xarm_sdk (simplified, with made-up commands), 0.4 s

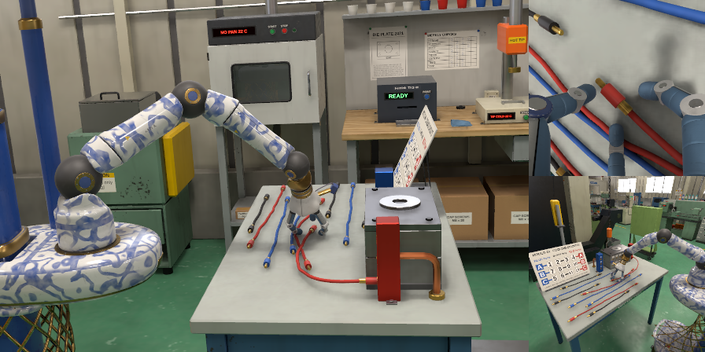R 612 304 863, 13 50 -86, -20 -83 -52, 53, tips 0 -34 147, 32 16 146, -30 17 146. Base. Camera 603 -1600 1525, -6 96 -26, 100 4 -6
arm.set_servo_cartesian([612.5, 304.2, 862.7, -148.8, -0.3, -13.6])
arm.set_gripper_position(317)
arm.move_thumb(0.0, -33.7, 146.8)
arm.move_index(31.8, 16.0, 146.5)
arm.move_middle(-30.0, 16.5, 145.9)
base.move(0.0, 0.0, 0.0)

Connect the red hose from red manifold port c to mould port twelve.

arm.set_servo_cartesian([611.9, 306.0, 859.4, -153.4, 0.1, -14.1])
arm.set_gripper_position(230)
arm.move_thumb(0.0, -25.4, 144.2)
arm.move_index(20.9, 12.0, 143.5)
arm.move_middle(-21.3, 12.3, 143.7)
base.move(0.1, 0.0, 0.0)
